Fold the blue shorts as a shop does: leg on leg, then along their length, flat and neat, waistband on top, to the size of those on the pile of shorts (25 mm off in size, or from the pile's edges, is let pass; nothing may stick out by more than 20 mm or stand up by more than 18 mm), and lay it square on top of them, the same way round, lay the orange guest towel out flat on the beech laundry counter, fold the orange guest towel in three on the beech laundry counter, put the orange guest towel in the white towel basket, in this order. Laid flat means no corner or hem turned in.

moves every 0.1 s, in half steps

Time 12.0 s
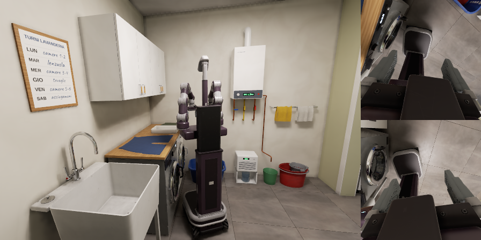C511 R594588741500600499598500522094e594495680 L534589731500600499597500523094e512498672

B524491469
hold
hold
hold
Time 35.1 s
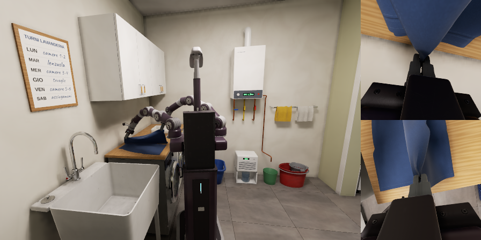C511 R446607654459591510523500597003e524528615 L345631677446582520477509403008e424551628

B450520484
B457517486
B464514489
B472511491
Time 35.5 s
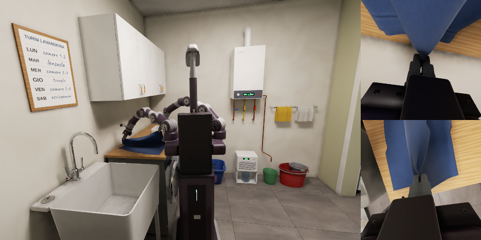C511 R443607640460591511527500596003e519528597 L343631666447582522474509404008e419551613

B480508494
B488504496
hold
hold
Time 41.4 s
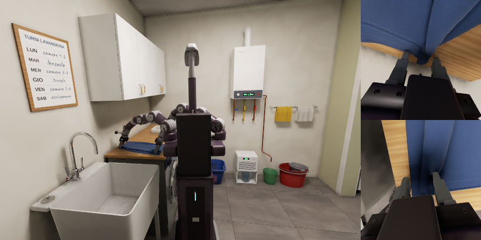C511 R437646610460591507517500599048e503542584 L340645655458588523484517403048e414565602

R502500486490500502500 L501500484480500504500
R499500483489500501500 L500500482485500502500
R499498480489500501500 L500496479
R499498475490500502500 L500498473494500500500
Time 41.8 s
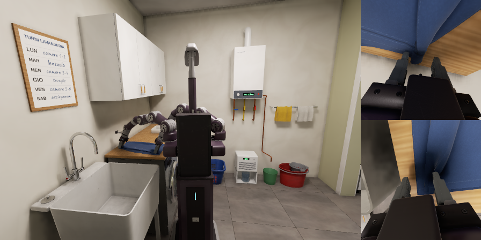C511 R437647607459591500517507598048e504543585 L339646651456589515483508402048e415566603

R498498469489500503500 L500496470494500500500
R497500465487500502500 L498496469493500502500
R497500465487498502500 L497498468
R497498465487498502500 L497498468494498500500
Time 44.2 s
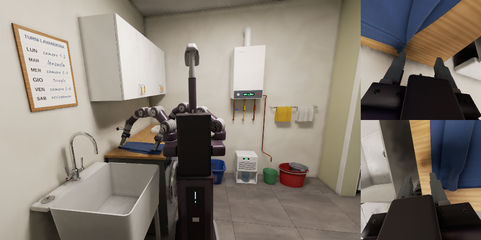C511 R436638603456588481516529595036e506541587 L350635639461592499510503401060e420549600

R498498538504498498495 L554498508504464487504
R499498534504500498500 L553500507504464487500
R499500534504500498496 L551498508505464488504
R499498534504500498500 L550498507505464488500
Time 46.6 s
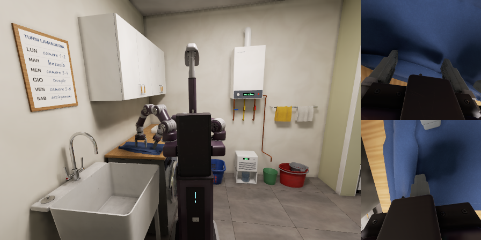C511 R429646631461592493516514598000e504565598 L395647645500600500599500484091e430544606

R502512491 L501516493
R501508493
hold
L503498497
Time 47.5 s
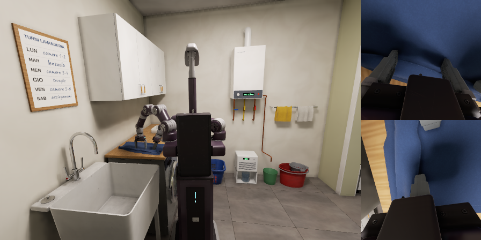C511 R429648628461592492516515598000e503565597 L395650642500600500599500484091e429544605

R500496473497500500500 L497498470
R500496473496500502500 L498498469
R498498472496500502500 L497498470
R497498473496500502500 L497496470
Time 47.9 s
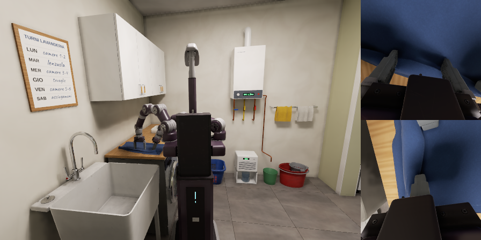C511 R428648623460591490516518597000e502562595 L394650636500600500599500483091e428542602

R498498472494500500500 L497498470
R500496473 L497498470
R498496472497500500500 L497498470
R498498472496500502500 L498498469
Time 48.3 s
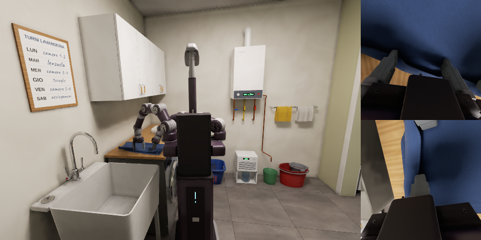C511 R427648618460591488516520597000e502560593 L393650631500600500599500484091e427541599

R497498470494500500500 L498496469
R498498472 L497498468
R498498472496500502500 L497498468
R498498469496500502500 L495498469
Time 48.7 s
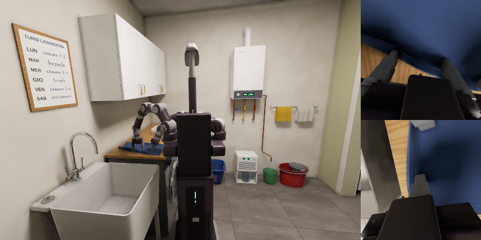C511 R426648612460590485516523596000e501559591 L392650624500600500599500483091e427539595

R498496469493500502500 L495498469
R498496469493500502500 L497496468
R497496470493500502500 L497496468
R498496469493500502500 L497496468
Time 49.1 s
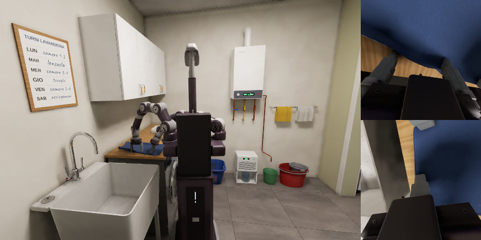C511 R425648606459589481516528595000e500558589 L390650618500600500599500484091e426537592

R497496468492500500500 L497496468
R497496468492500500500 L497494468
R497496470493500502500 L498496469
R500496479 L499496480
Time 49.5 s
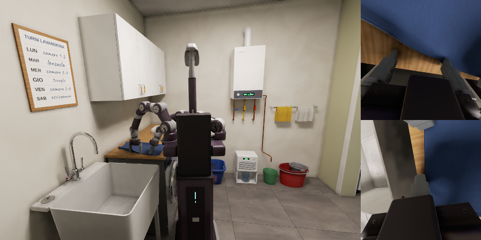C511 R424648600458588476516533593000e500557587 L389649612500600500599500484091e425536588

hold
L503498497
hold
L501498499
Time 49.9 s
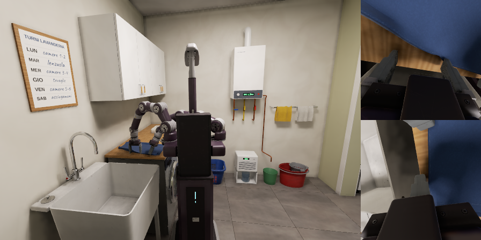C511 R424647599458587475516534593000e499557587 L389649611500600500599500484091e425536588

hold
L500498500
L500498500
L500498500
hold
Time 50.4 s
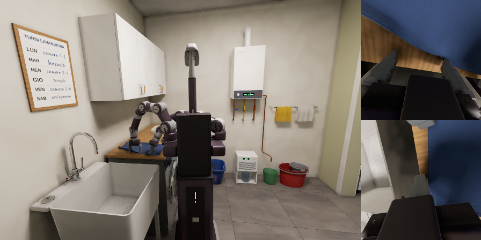C511 R424647599458587475516534593000e499557587 L389649611500600500599500484091e425536588

hold
R505486497 L500486494501500499500
R508474494503500500500 L497472492504500498500
R511466491 L495462488506500500500
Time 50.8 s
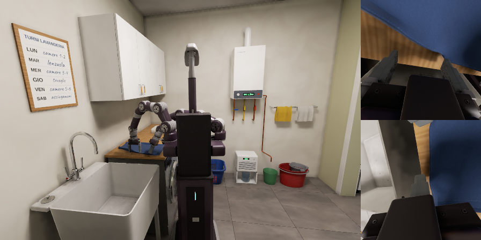C511 R425644598458588476516533593000e500554586 L388646610501600502599500484091e425534587

R512462487503498500500 L494458486506500500500
R513462488 L491460489
R515464492503500497510 L491464492504500498500
R520470499504506496507 L490472499504500498500
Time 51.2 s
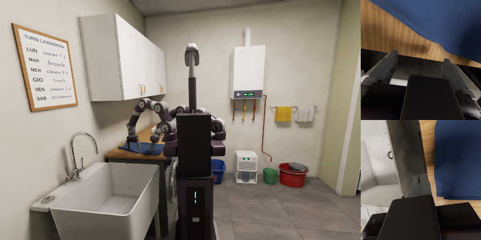C511 R427637597459588478516531594010e502546584 L386638609501600505599500484091e426529583

R526474507505510491505 L489476503506500500500
R534476517505512491500 L486480506506500500500
R541476526504512490500 L484480512506500500495
R547476537505512488500 L483482517506500500500
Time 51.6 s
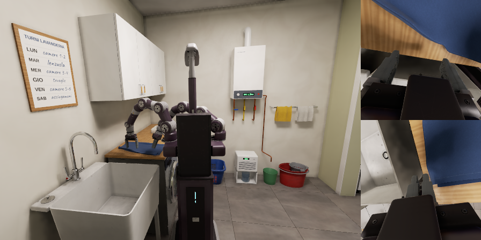C511 R435632601463591484526527593010e505539584 L383634611502600509599500484086e426528582

R554476545505514488505 L479482521506500500500
R558478552506514490500 L477484523506500500500
R561480557506514490504 L476484524506500500496
R566480564505514488500 L475484526507500498500
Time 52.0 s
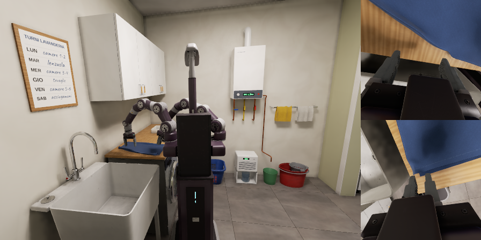C511 R446628612468594492537521591019e511532586 L377631616503599513599499484082e424529583

R569480567505514488504 L475484526507500498497
R569482567505512488500 L476486527506500500500
R569482567505512488503 L475486528507500501500
R568484568506514490500 L475488528507500501500
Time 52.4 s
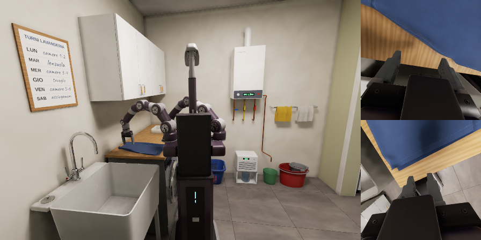C511 R460624626474597497546515587026e518528591 L372629622503598517599500484079e421532585

R566484567506514490504 L476488527506500500495
R564484563505514488500 L477488525506500500500
R561486560505514488504 L480488522506500500500
R554488554508514488500 L481490521507500501500
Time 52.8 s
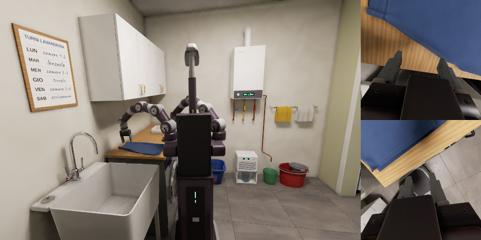C511 R472621639481598503556508583034e523526596 L367627628504598520599499483074e417536586

R548488548508512488504 L484490518508500500496
R540488539506512490500 L485492514508500500500
R533490529505512491500 L489492509
R521494519504510493500 L495494506
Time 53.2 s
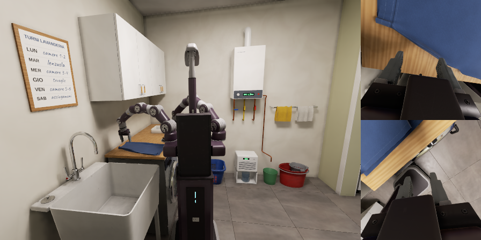C511 R480619647488599508563501578038e526525598 L363626631505597525599500483070e415538587

hold
L501498499
hold
B500501499
B502509490
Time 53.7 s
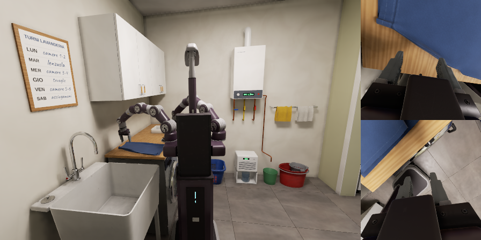C511 R480620647490599509564500577038e526526598 L363626631504597525599500483070e415538587

B506522475
L497500500501500499500 B509532462
B509534460
L497504503500500500500 B507526470
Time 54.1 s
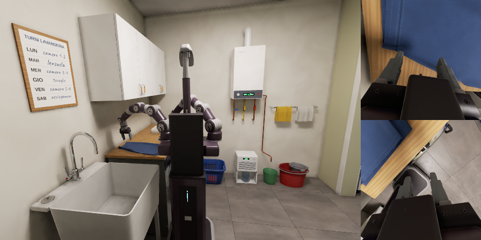C511 R479620655491599510570500571038e520526601 L361626649507597525597499474070e409539600

B504513486
hold
hold
hold
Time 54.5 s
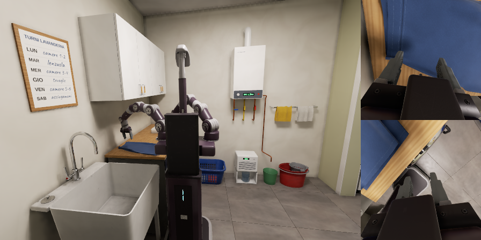C511 R480619656490599510572500569038e519525602 L362625654507597525596500472070e408537604

hold
L493506502
hold
hold
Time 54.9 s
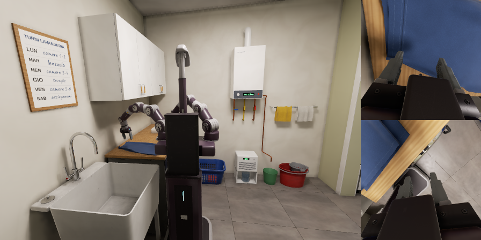C511 R478620657491599510572500569038e519526602 L361626654508597524596500472070e407538604

hold
hold
R503498497500502500504
R517494493500508500500 L499502499499502501500
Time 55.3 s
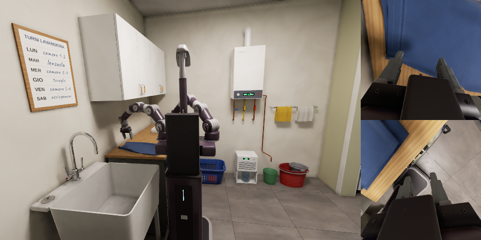C511 R479619656491599510573500569042e519525602 L361626654507597525596500472070e407538604

R535490485499514499504 L498502496496506502503
R548486479497516500500 L500502494496506502500
R555484477496518499504e514484494 L500504494496506502505e493502507
R561482477496518499500e530472484 L498506493496506504500
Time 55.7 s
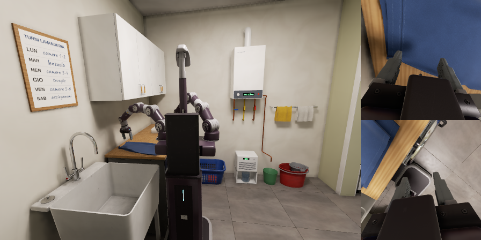C511 R488617653492599509580501560050e524520600 L360627653507597522595500468075e407539605

R564482477499518499504e533468481 L497508492495506503500
R569480473499518499500e537466477 L497508492496506502500
R573480472497518497504e537468477 L495508493496508502503
R578478470496518499500e541468475 L495508493496508504500
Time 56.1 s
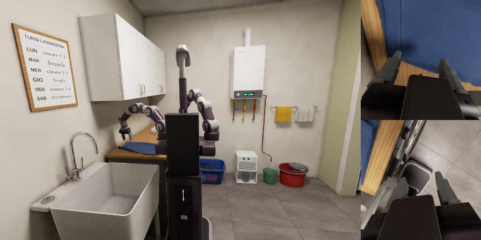C511 R501614648494599509587501549058e531513595 L359629652507598518593500463078e406540606

R580476470496518499504e542468474 L497510492496506504500
R585476468496518499500e542470471 L497510492495506503500
R586476467497520497504e542472468 L497510492496506502504
R586476467497520497500e541474467 L495510493496506502500
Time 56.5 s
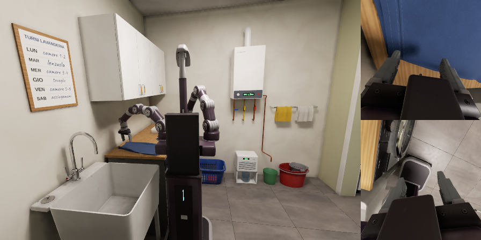C511 R518609642495600508593502537066e541506588 L358632651506599514591501459082e405543607

R589476467496518496504e541476467 L494510492496506504500
R589476467496518496500e539478465 L494510492496506504500
R589478467497518497504e536480465 L497512492496506502503e492510506
R587476468497518497500e535482464 L495510493496506502500e492510506
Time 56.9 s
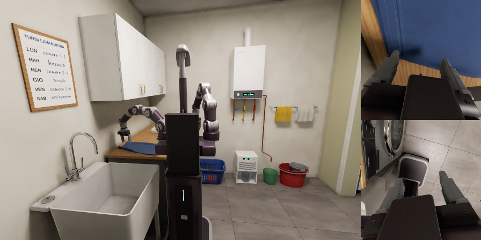C511 R536604636497600506597502525074e549502581 L357635650505599511589501455085e404545608

R585476468497518497504e531484466 L495510493495506503500e495510506
R583478467496518499500e526486467 L495510493496506504500
R582478468496518499504e524488470 L495510493496506504503
R579478471496518496500e521492473 L495510493495506503500
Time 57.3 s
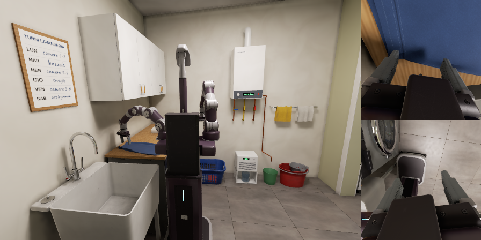C511 R553600630497600504599503512082e555498573 L356637649503600507587501451088e403547609

R575480473496518496504e514494475 L495508493496508502500
R569482473497518497500e513494479 L495508493496508502500
R564482477497518497504e510494482 L498506493495506503504
R560482478497518497500e509496487 L500506494495506503500
